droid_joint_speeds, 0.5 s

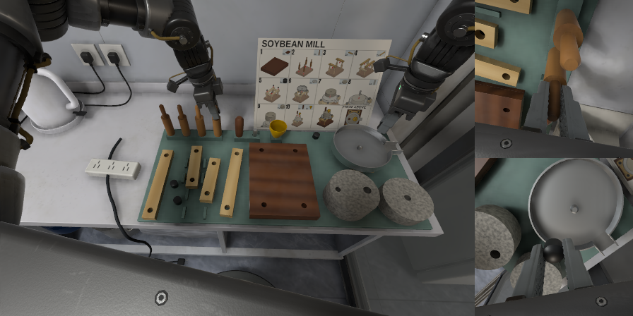R joints 116 26 -128 87 -65 25 78, 589 -278 961, 0 1 -100, 94 -34 0, 22. L joints 107 24 -124 86 -51 20 76, 604 188 896, 4 -21 -98, 98 19 0, 13. Torso joints 692. Base. Head 12 55. Camera 121 15 1377, 56 12 -82, 21 -98 0

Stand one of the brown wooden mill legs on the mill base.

[0.00, 0.00, 0.00, 0.01, 0.00, 0.00, 0.00, 1.00, 0.13, 0.01, 0.05, 0.03, -0.10, 0.09, 0.02, 1.00, 0.000, 0.000, 0.000, 0.000, 0.00, 0.00]
